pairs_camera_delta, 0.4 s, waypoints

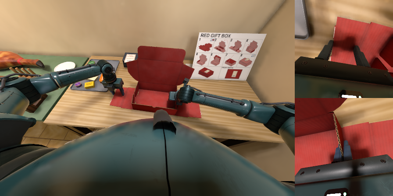R 180 1 632, 6 7 100, 99 10 -7, 2. L -196 -32 659, 8 59 81, 98 8 -16, 58. Base. Head 7 55. Camera 533, 0 -58 -81

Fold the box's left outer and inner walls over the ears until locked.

R: position x=+0 y=+5 z=+6 rotation rx=-0.1 ry=-0.1 rz=-0.1 grip=-2 | L: position x=+8 y=-6 z=-9 rotation rx=-0.2 ry=+0.9 rz=-0.5 grip=-2 | base forward=+0 left=+0 turn_left=+0.0
